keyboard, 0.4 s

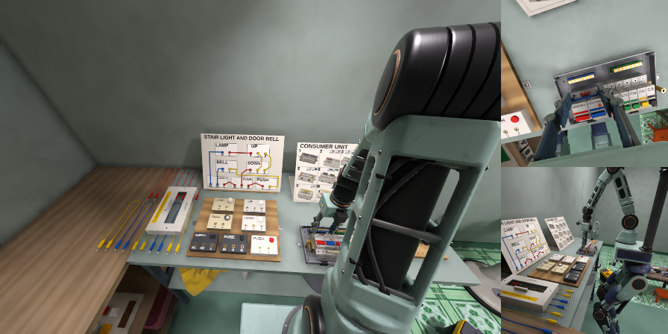R 288 612 343, 0 100 1, 100 0 -5, 57. Base. Camera 696, 0 65 76, 100 0 0

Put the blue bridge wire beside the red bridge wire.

> a1 f6 s1 x11
